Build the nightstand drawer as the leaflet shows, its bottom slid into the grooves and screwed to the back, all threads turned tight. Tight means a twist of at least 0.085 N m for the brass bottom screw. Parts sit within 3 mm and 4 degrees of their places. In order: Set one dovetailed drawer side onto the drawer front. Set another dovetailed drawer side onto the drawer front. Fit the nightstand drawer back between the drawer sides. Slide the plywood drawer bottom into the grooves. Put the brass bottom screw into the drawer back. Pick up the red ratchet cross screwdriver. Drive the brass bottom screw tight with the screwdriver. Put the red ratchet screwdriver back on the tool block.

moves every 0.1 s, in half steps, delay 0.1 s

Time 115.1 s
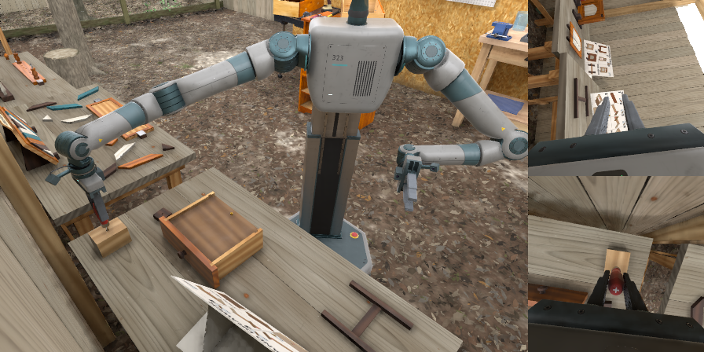C538 R369694444499600499428500570027e419624514 L611674435471500404500400500030e714659496

R502496502500500500490
R504496502500500500490
hold
hold
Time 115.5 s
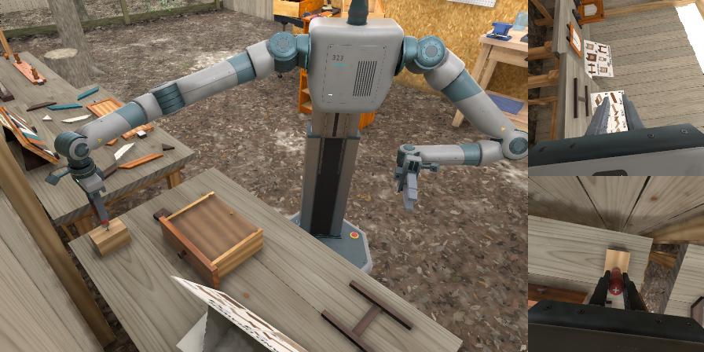C538 R369694444500600499428500570027e419624513 L611674435471500404500400500030e714659496

R502496504
hold
hold
hold
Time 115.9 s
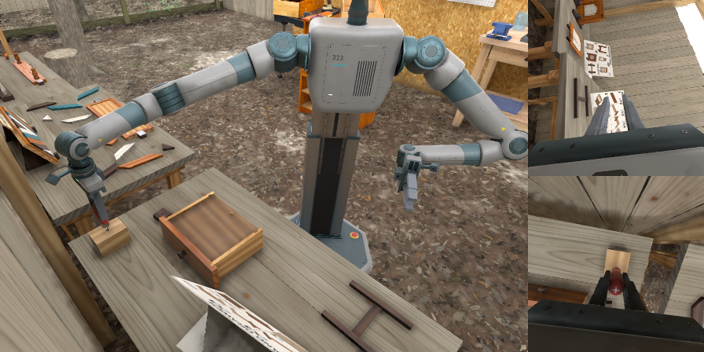C538 R369694444500600499428500570027e419624514 L611674435471500404501400500030e714659496

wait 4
R502478504
R502456504
R502418504
R504390502
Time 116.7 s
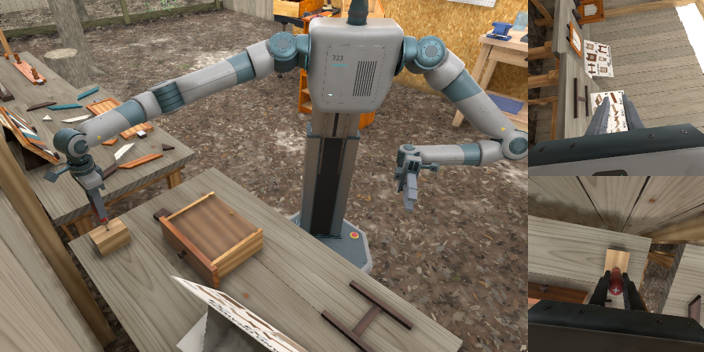C538 R369688444500600499428500570027e418621514 L611674435471500404500400500030e714659496

R504366502
R504354504
R510356503500494500500
R520368505500486500500
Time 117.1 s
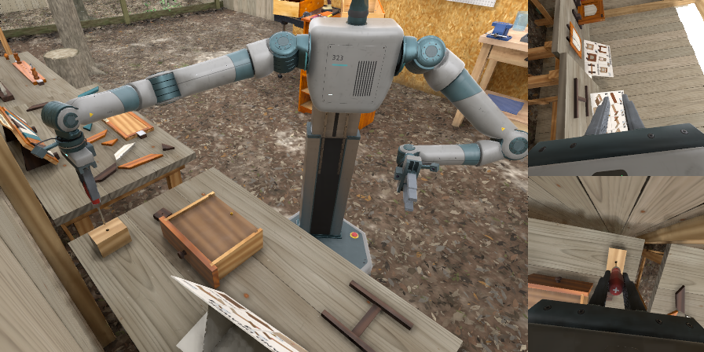C538 R369668444499600499428500570027e417615515 L611674435471500404501400500030e714659496

R546402505500464500500
R575436508500440500500
R605472510500416500500
R625496513502400498500
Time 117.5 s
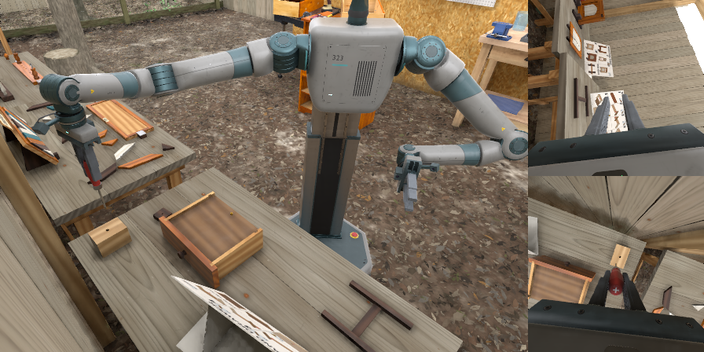C538 R377653444498600499414499551027e415609517 L611674435471500404500400500030e714659496

R637510514502390498500
R641516512502386498500
R643516511502386498500
R643516511502386496500
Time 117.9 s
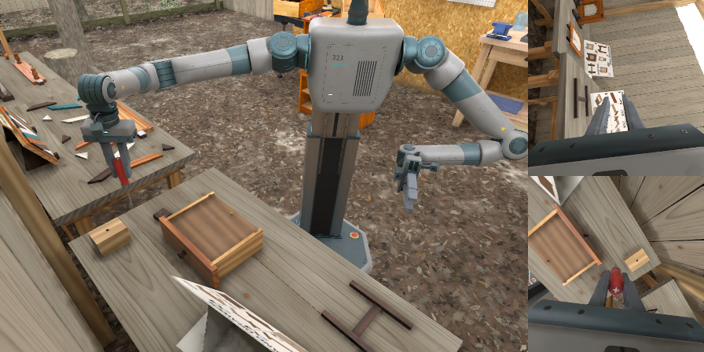C538 R401655446498600499402498483027e412608529 L611674435471500404501400500030e714659496

R643516511502386496500
R641516514502386498500
R641516514502386498500
R641518512502386498500
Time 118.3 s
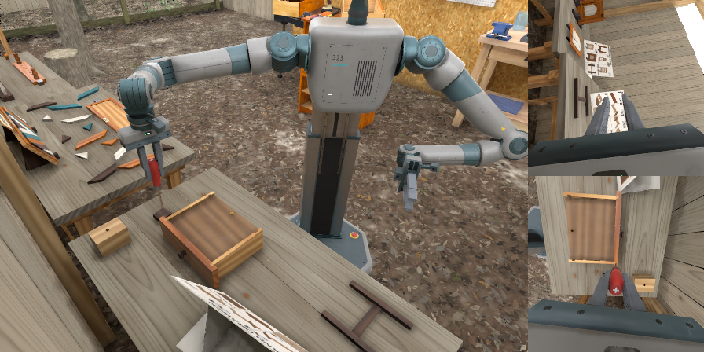C538 R422657448499600499427498431027e412608531 L611674435471500404500400500030e714659495

R643518511502386498500
R643516511502386498500
R641516514502390498500
R637516520502396498500
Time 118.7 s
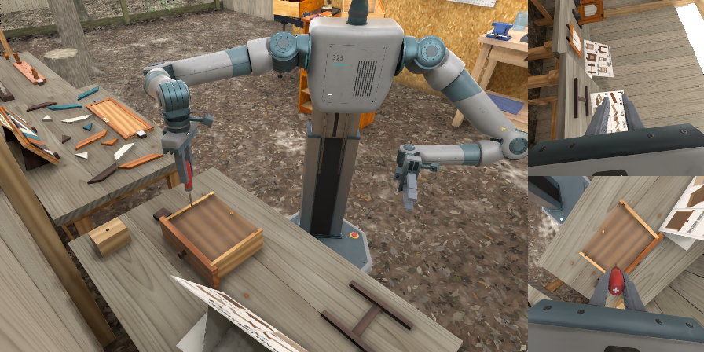C538 R445660450499600499485499401027e413612527 L611674435471500404501400500030e714659495

R630520532502416498500e514522459
R619524545502438498500e510514469
R593530549502464498500
R567538544
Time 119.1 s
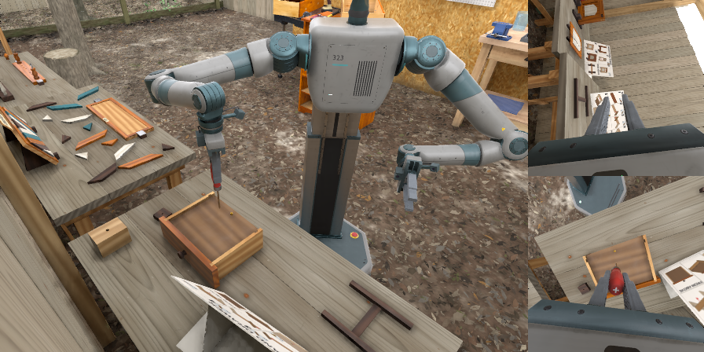C538 R467665456499600500534500406027e416616520 L611674435471500404501400500030e714659495

R538536530
R517530515
R506518506
hold
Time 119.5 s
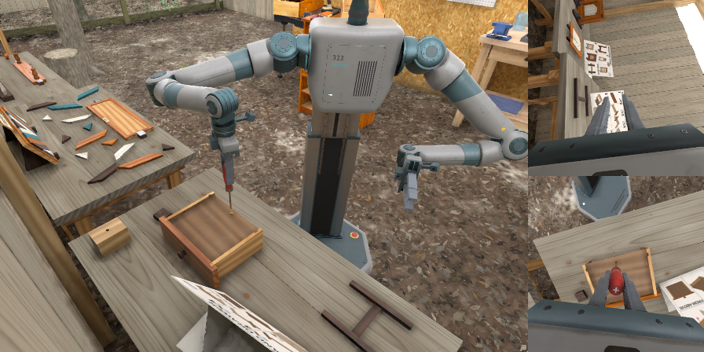C538 R472670460500600501536501407027e416618521 L611674435471500404501400500030e714659495

hold
hold
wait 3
R500498500
hold
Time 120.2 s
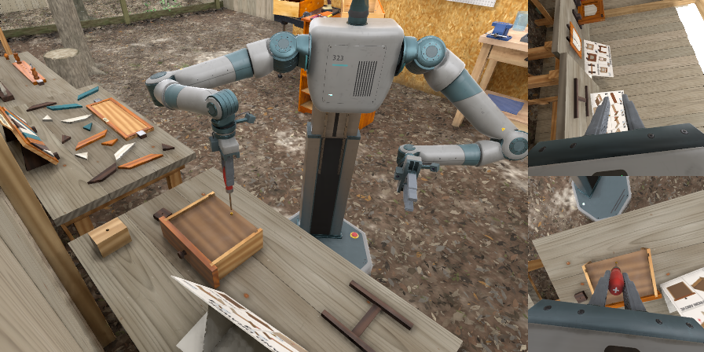C538 R472671460500600501536501407027e416618521 L611674435471500404501400500030e714659495

hold
hold
R502504502498500500500
R502510502498500502500
R502514502
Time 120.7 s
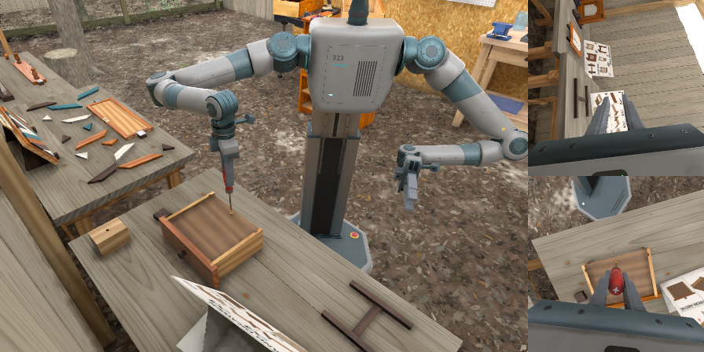C538 R472672459500600500536500407027e416619521 L611674435471500404501400500030e714659495

R502514504
R502512504
R502512504
R502508502
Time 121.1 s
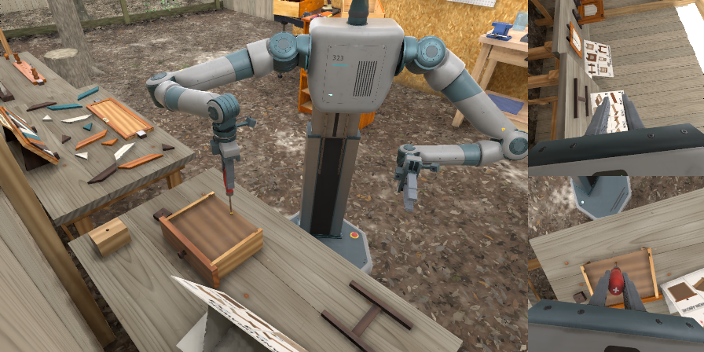C538 R472674460499600500536500407027e416620522 L611674435471500404501400500030e714659495

R502506502
hold
hold
R500504502498544500500
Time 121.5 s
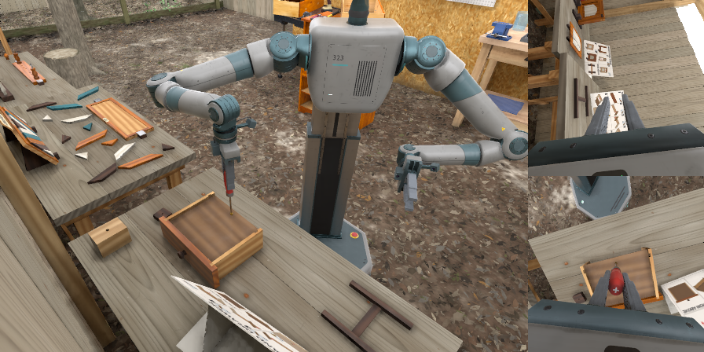C538 R472675460499600500536500407027e416620522 L611674435471500404501400500030e714659495

R500504502498588500500
R500504502498624500500
R500504500500634500500
R500504500500636500500
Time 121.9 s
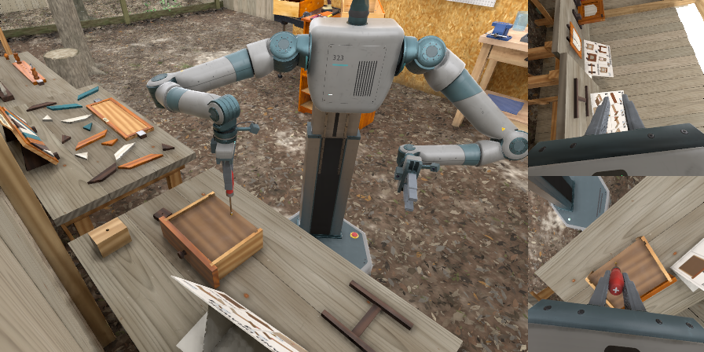C538 R472675460499600500478500402027e416621521 L611674435471500404501400500030e714659495

R500504502500636500500
R500504502498636500500
R500504502498636500500
R500504502500636500500
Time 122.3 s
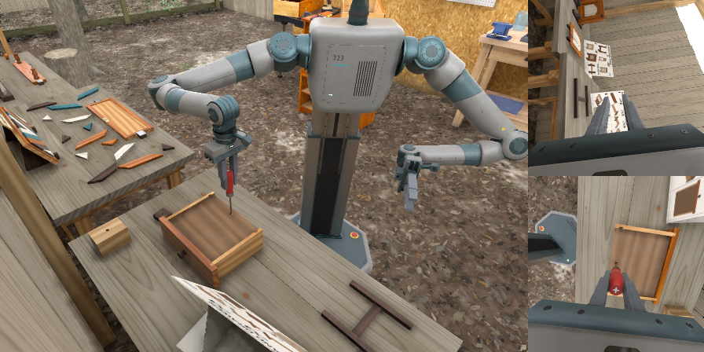C538 R472675460500600500415500447027e417622522 L611674435471500404501400500030e714659495

R500504502500636500500
R502504502500636500500
R502504502500636500500
R502504502500636500500
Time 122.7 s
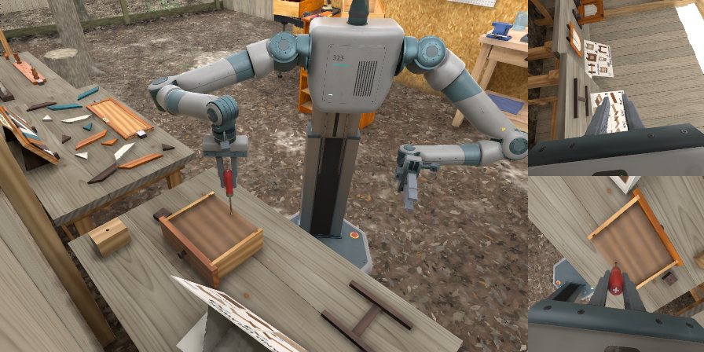C538 R472675459500600501401500513027e417623522 L611674435471500404501400500030e714659495

R500504502500636500500
R500504502500636500500
R500504502500638500500e500504502
R500504502500638500500
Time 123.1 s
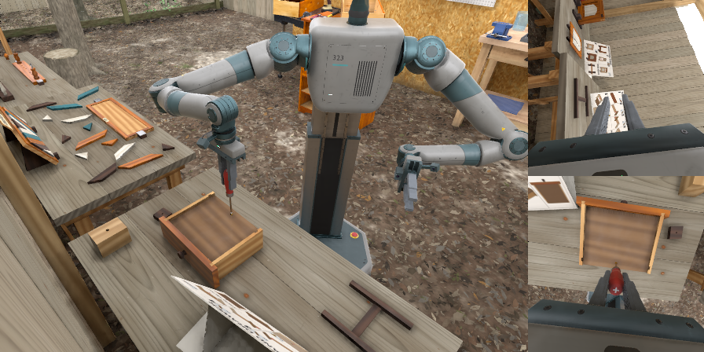C538 R472675459500600501439500579027e417625522 L611674435471500404501400500030e714659495

R500504502500636500500
R502504502500636498500
R502504504500628498500
R502504502500592498500
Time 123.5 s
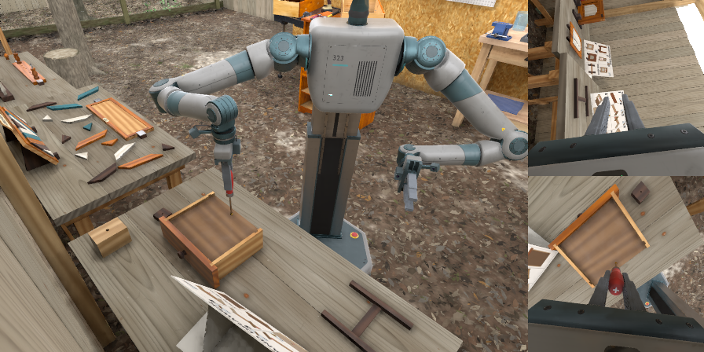C538 R472675460501600500523500597027e417625522 L611674435471500404501400500030e714659495

R502504502500550500500
hold
hold
hold
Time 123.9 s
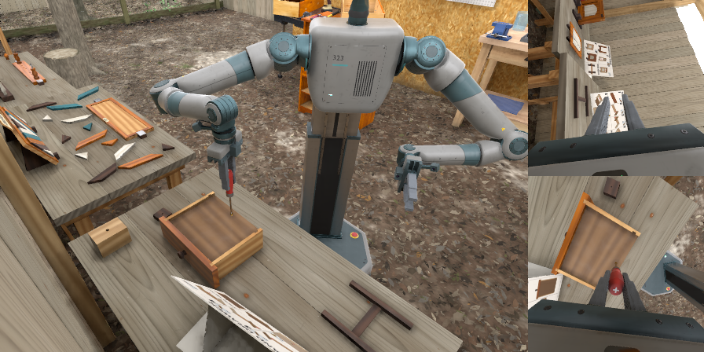C538 R472675460500600500543500590027e417626522 L611674435471500404501400500030e714659495

hold
R502504502500458498500
R502504502500416498500
R502504502500382498500
R502504502500372500500
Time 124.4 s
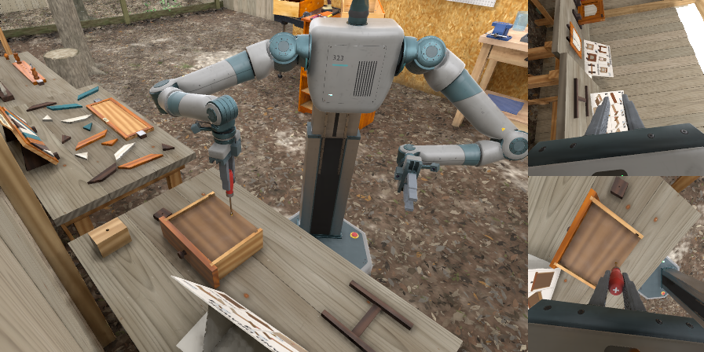C538 R472675460501600500517500599027e417626522 L611674435471500404501400500030e714659495

R502504502500370500500
R502504502500368500500
R500504502500368498500
R500504502500368498500
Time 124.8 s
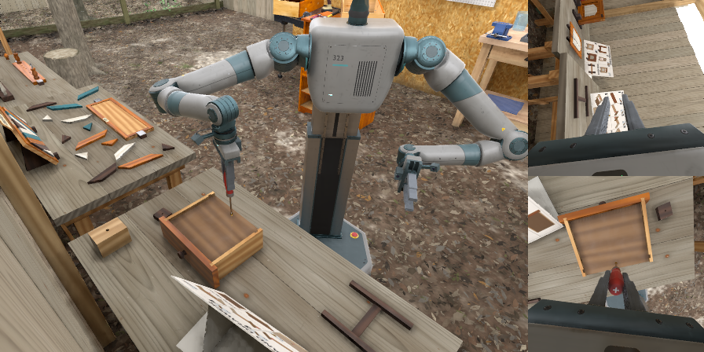C538 R472675459500600501453499588027e417625522 L611674435471500404501400500030e714659495

R500504502500368500500
R502504502500368500500
R502504502500368500500
R500504502500368500500
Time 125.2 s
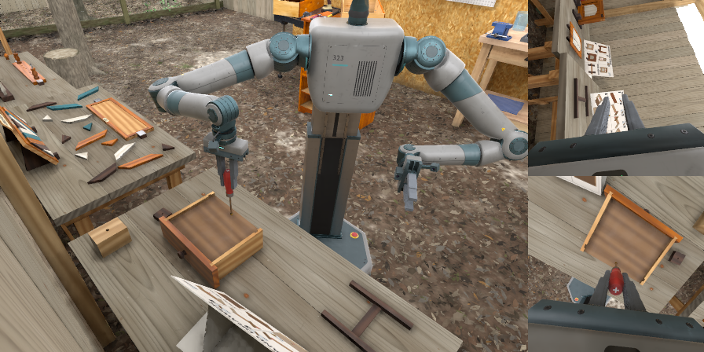C538 R472675459500600501405500531027e417624521 L611674435471500404501400500030e714659495

R500504504500368500500
R500504504500368500500
R500504502500368500500
R500504502500368500500
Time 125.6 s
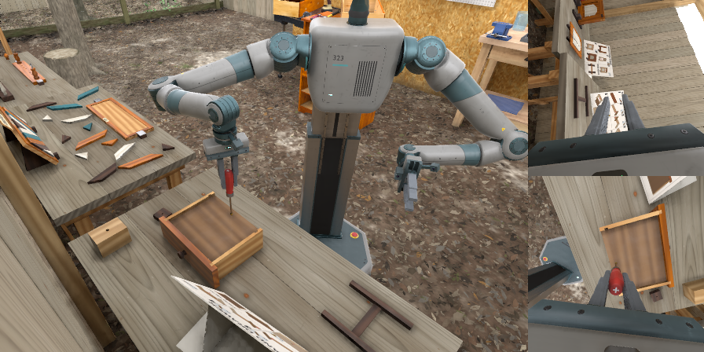C538 R472675460499600500410500456027e417623521 L611674435471500404501400500030e714659495

R500504502500368500500
R500504502500368502500
R502504502500368502500
R500504502500368500500
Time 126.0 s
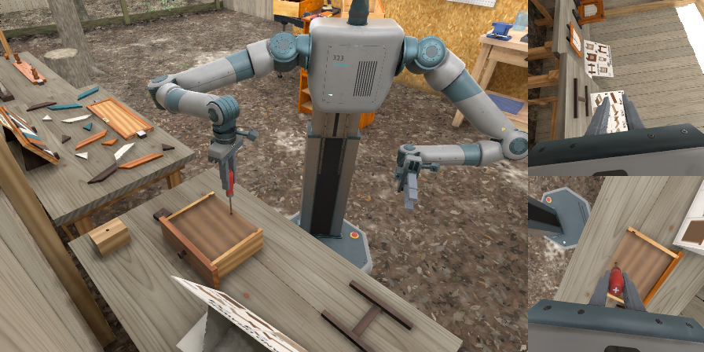C538 R472675460499600500465500406027e416622522 L611674435471500404501400500030e714659495

R500504502500368500500
R500504502500368500500e496488504
R500504502498368500500
R500504502500382500500
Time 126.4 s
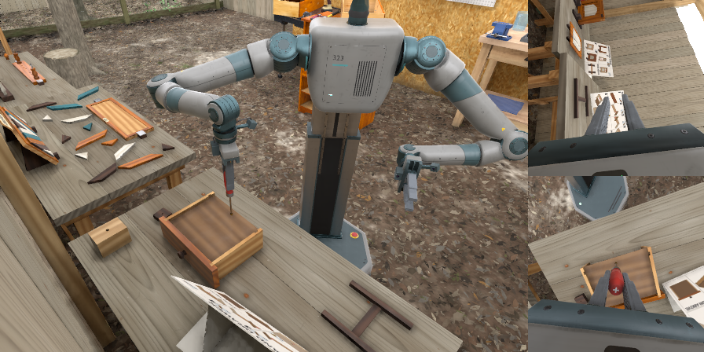C538 R472675460499600500549500413027e416620522 L611674435471500404501400500030e714659495

R500504502500454500500
R502504502500536500500
R502504502500598500500
R502504502500622500500
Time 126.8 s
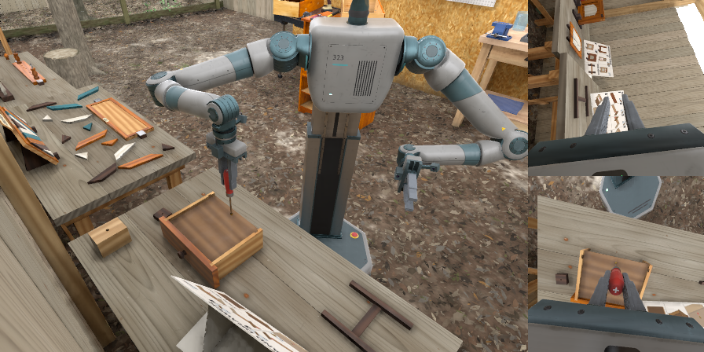C538 R472675460499600499565500424027e416619522 L611674435471500404501400500030e714659495

R502504502498630500500
R500504502498632500500
R500504502498632500500
R500504502500632500500
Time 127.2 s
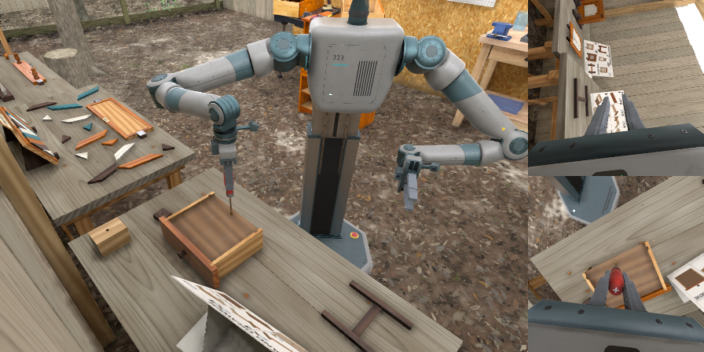C538 R472675460499600500496500400027e416621522 L611674435471500404501400500030e714659495

R500504502500632500500
R500504502500632500500
R500504502500632500500
R500504502500632500500
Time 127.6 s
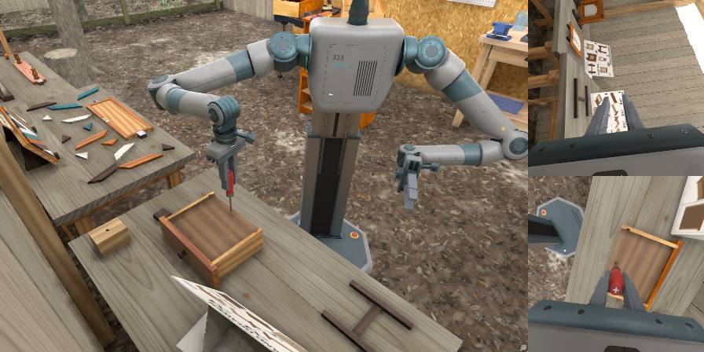C538 R472675460499600500428500431027e417623521 L611674435471500404501400500030e714659495

R500504502500632500500e502504498
R500504502500632500500
R500504502500632500500
R500504502500632500500
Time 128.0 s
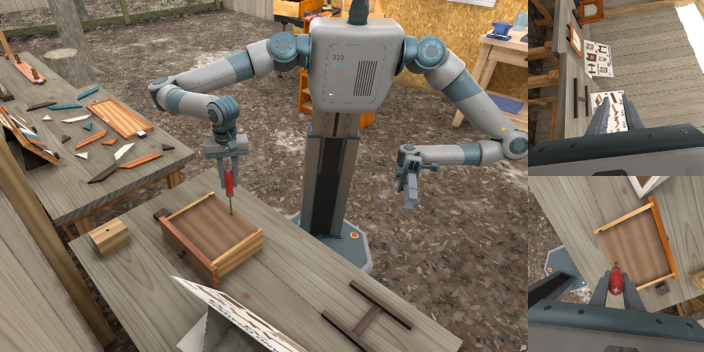C538 R472675459500600501400500500027e417623522 L611674435471500404501400500030e714659495

R502504502500632500500
R502504502500632500500
R502504502500632500500
R500504502500632500500
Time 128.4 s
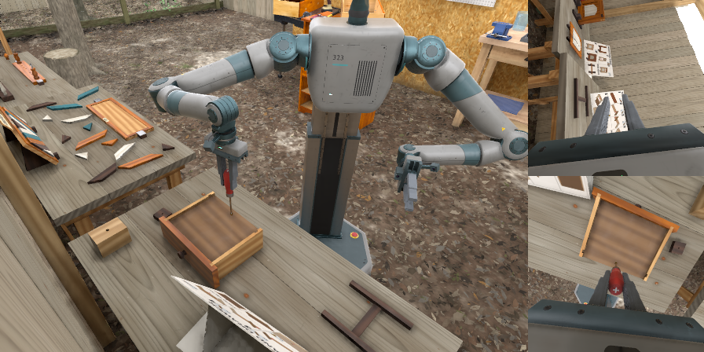C538 R472675459500600501421499562027e417624522 L611674435471500404501400500030e714659495

R500504502500632498500
R500504502500632498500
R502504502500632500500
R502504502500624500500
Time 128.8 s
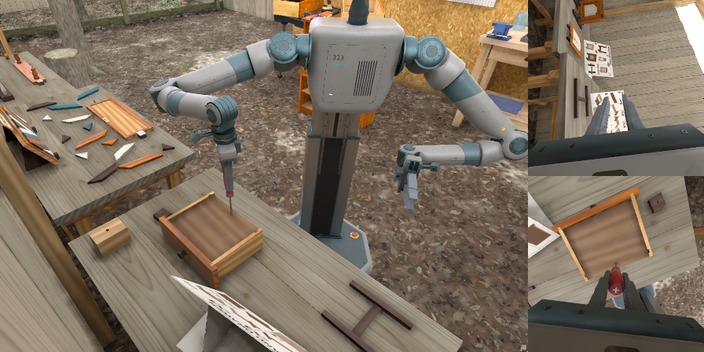C538 R472675460501600500496500600027e417626522 L611674435471500404501400500030e714659495

R502504502500590500500
hold
hold
hold
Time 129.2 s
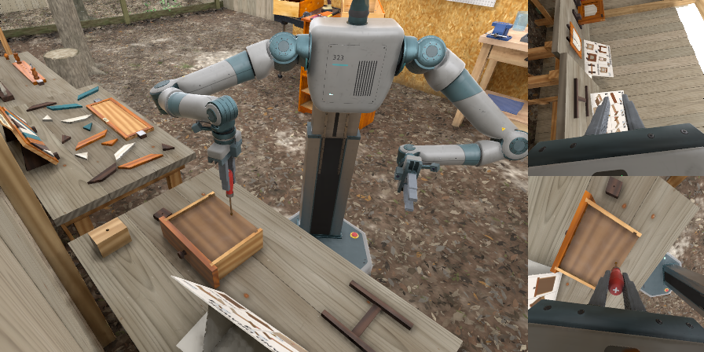C538 R472675460501600500542500591027e418626522 L611674435471500404501400500030e714659495

hold
R502504502500458500500
R502504502500416500500
R502504502500382498500
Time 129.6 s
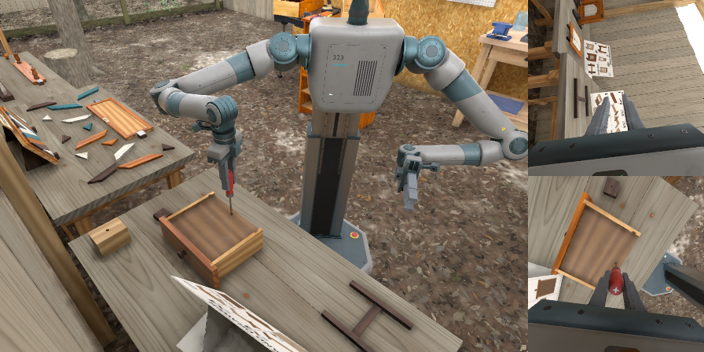C538 R472675460501600500533500594027e418626522 L611674435471500404501400500030e714659495

R500504502500372498500
R500504502500370498500
R502504502500368500500
R502504502500368500500
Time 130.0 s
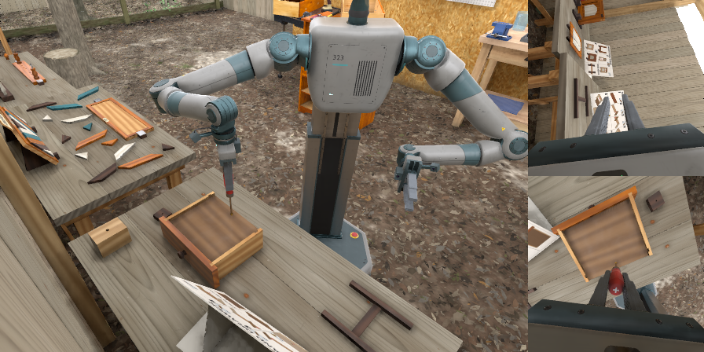C538 R472675459501600501461500592027e417625522 L611674435471500404501400500030e714659495

R502504502500368500500
R500504502500368500500
R500504502500368500500
R500504502500368500500
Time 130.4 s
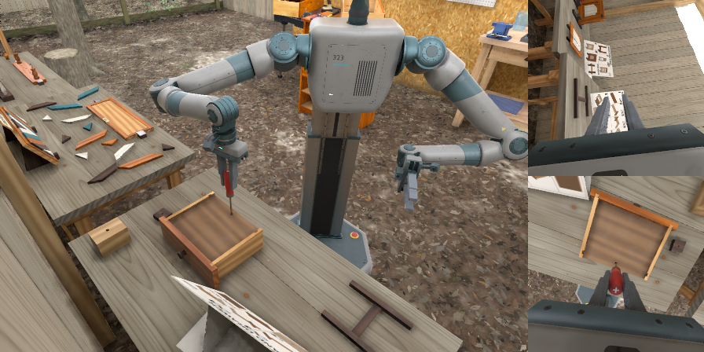C538 R472675459500600501408499540027e417624521 L611674435471500404501400500030e714659495

R500504502500368500500
R500504502500368500500
R500504502500368500500
R500504502500370500500
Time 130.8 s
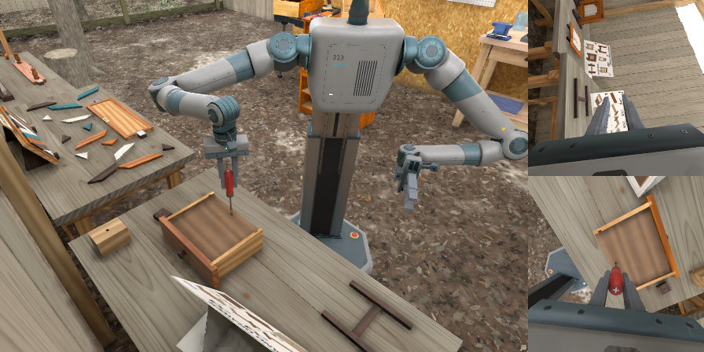C538 R472675459499600501403500474027e417623521 L611674435471500404501400500030e714659495

R500504502500370500500
R500504502500368500500
R500504502500368500500
R500504502500368500500
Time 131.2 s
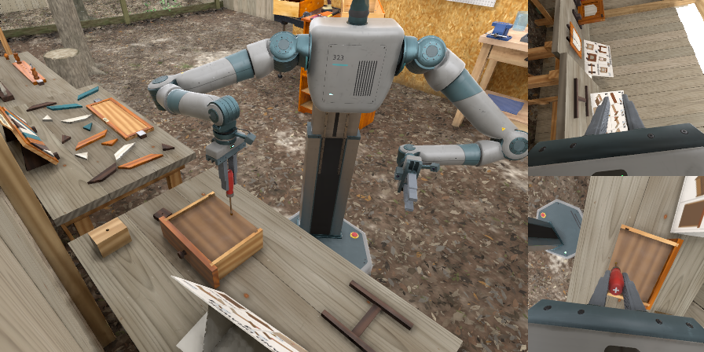C538 R472675460499600500448500415027e417622521 L611674435471500404501400500030e714659495

R500504502500368500500
R500504502498368500500
R500504502498368500500e496486504
R500504502498368500500
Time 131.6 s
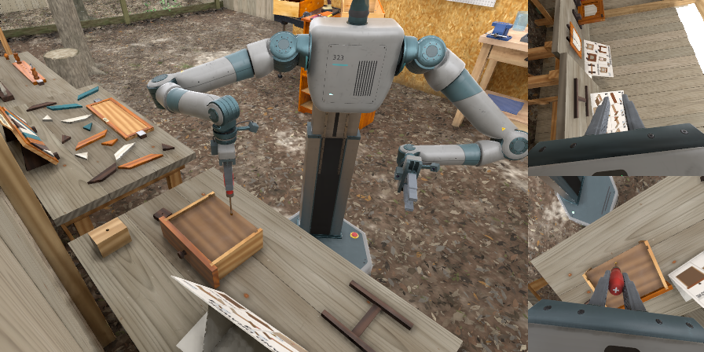C538 R472675460499600500522500402027e416621522 L611674435471500404501400500030e714659495

R500504502500382500500
R502504502500452500500
R502504502500534500500
R502504502500598500500
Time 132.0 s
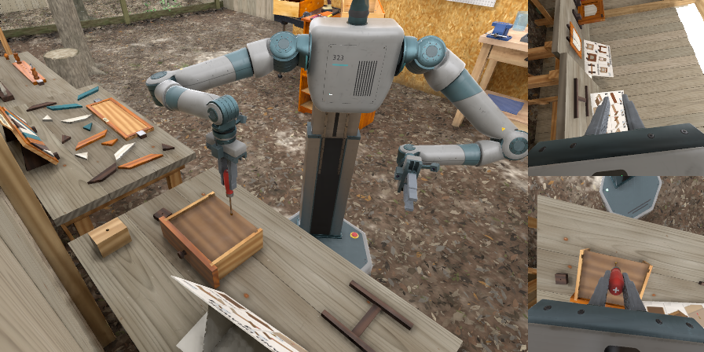C538 R472675460500600499576500435027e416619523 L611674435471500404501400500030e714659495

R502504502498624500500
R502504502500630500500
R502504502500632500500
R500504500500632500500
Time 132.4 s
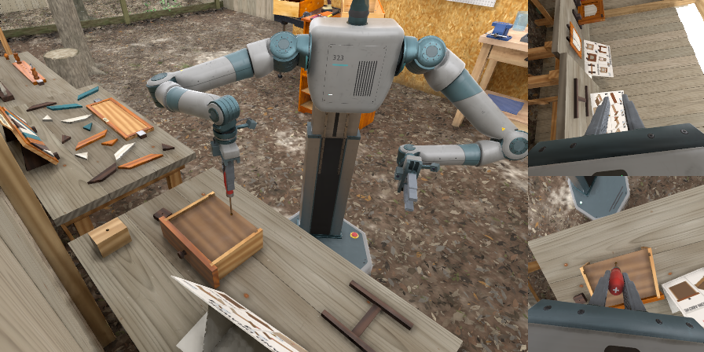C538 R472675460499600500515500401027e416621522 L611674435471500404501400500030e714659495

R500504502500632500500
R500504502500632500500
R500504502500632500500
R500504502500632500500
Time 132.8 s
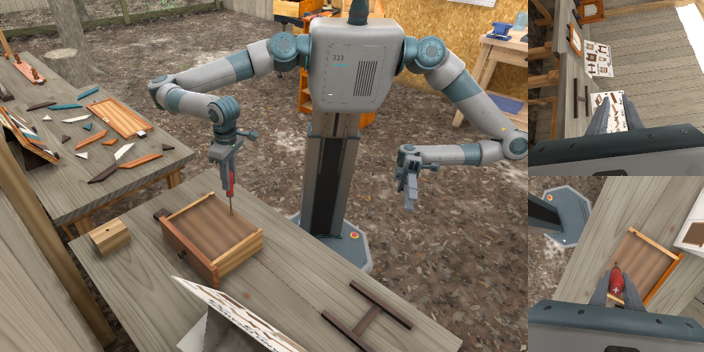C538 R472675459499600500450500413027e417622521 L611674435471500404501400500030e714659495

R500504502500632500500
R500504502500632500500
R502504502500632500500
R502504502500632500500e502504498
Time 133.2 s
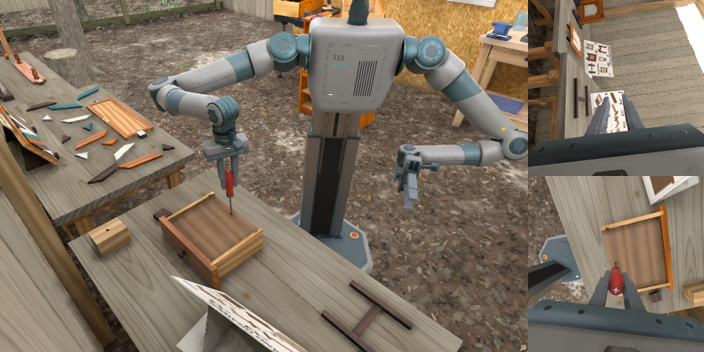C538 R472675459500600501402500481027e417624521 L611674435471500404501400500030e714659495

R502504502500632500500
R500504502500632500500
R500504502500632500500
R500504502500632500500
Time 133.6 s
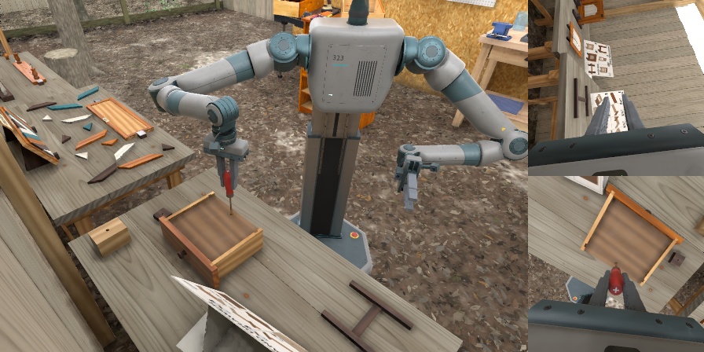C538 R472675459500600501416500554027e417624522 L611674435471500404501400500030e714659495

R502504504500632500500
R502504504500632500500
R500504502500632500500
R500504502500632498500
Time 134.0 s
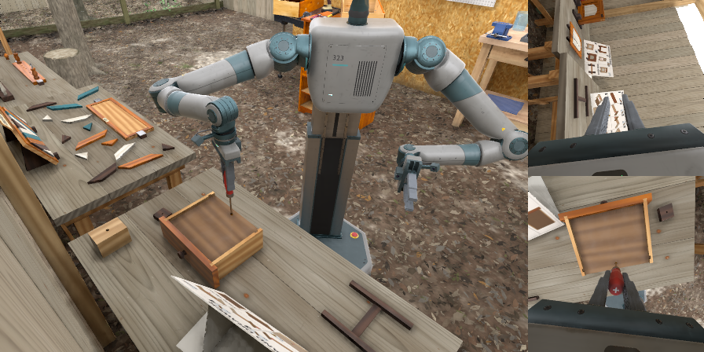C538 R472675460500600501468500595027e417625522 L611674435471500404501400500030e714659495

R500504502500624498500
R502504502500590500500
R502504502500548500500
hold
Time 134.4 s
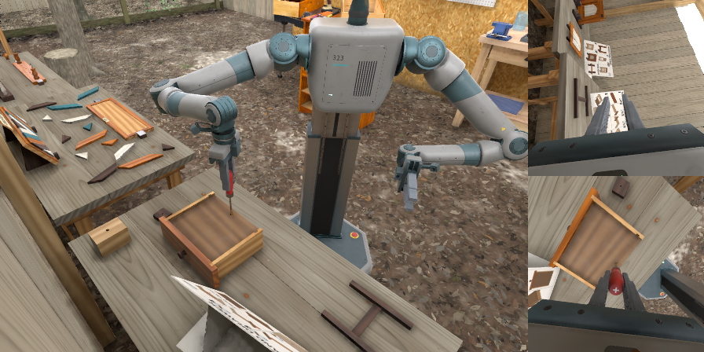C538 R472675460501600500536500593027e417626523 L611674435471500404501400500030e714659495

hold
hold
R502504502500458498500
R502504502500416498500
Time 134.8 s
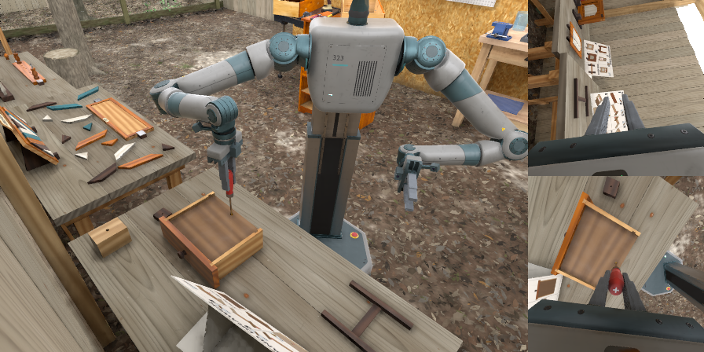C538 R472675460501600500543500591027e417626522 L611674435471500404501400500030e714659495

R502504502500382500500
R502504502500372500500
R502504502500370500500
R500504502500368498500
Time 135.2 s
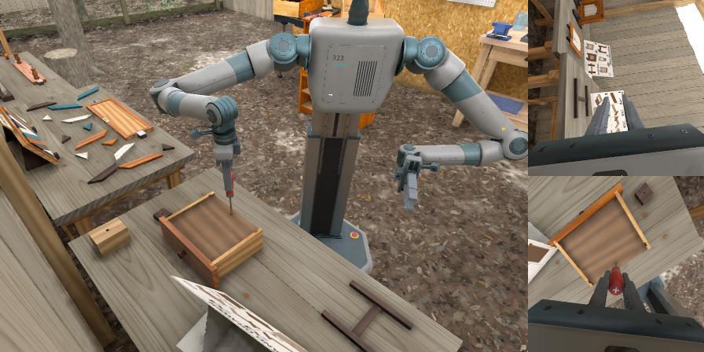C538 R472675460500600501489499599027e417626522 L611674435471500404501400500030e714659495

R500504502500368498500
R500504502500368498500
R502504502500368500500
R502504502500368500500
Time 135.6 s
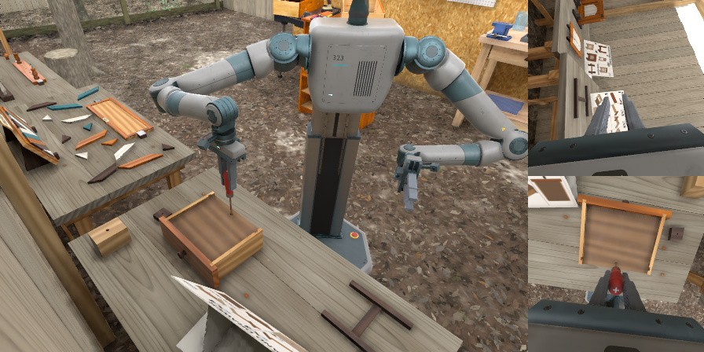C538 R472675459500600501417500556027e417624522 L611674435471500404501400500030e714659495

R502504502500368500500
R500504502500368500500
R500504502500368500500
R500504502500368500500
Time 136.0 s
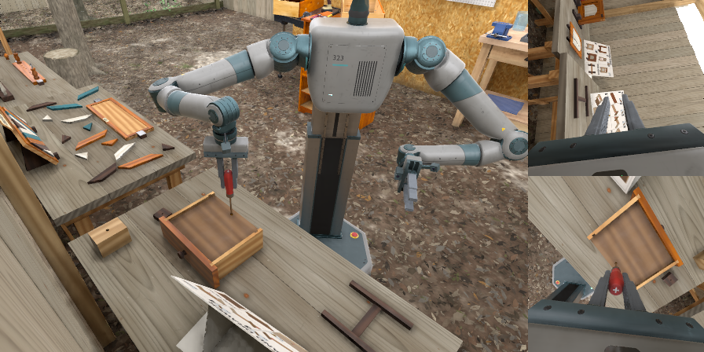C538 R472675459499600501401499483027e417623521 L611674435471500404501400500030e714659495

R500504502500368500500
R500504502500368500500
R500504502500368500500
R500504502500370500500
